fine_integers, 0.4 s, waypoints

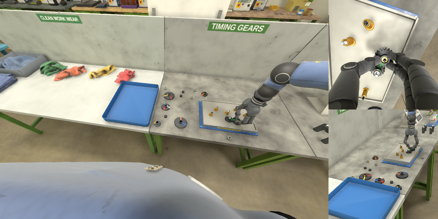R 661 -312 65, -1 0 -100, -92 -40 1, 15, tips 0 -18 176, 15 19 178, -15 19 177. Base. Camera 125 19 706, 55 21 -81, 35 -93 -1
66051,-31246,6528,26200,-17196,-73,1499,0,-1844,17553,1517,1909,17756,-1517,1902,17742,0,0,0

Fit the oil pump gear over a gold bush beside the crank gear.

66061,-31180,6154,26199,-17201,-66,18,0,962,16148,1517,-509,16724,-1517,-391,16745,-1,-4,1
